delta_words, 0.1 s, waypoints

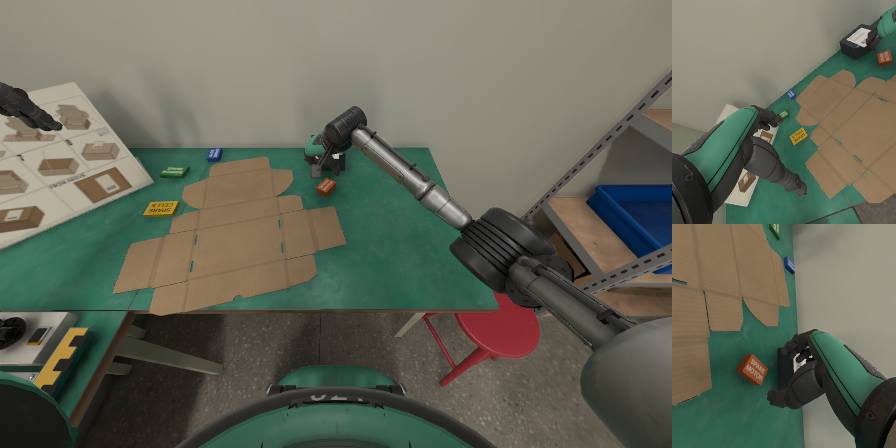R -30 413 527, 22 92 33, -83 1 56, 63, tips 15 10 125, 21 87 126, 4 89 125, -12 87 122, -27 89 109. L -442 176 276, 0 100 0, 0 0 -100, 96, tips 15 12 123, 21 -106 124, 4 -106 125, -13 -107 122, -28 -104 102. Base. Head 0 46. Camera 1308, 0 79 61, 100 0 0

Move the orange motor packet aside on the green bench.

R left 2 down 36 away 6 tipaway 1 open 1t500497500i500500499m500498500r500499500l500500500 L right 0 tipaway 0 B500500500 E501500
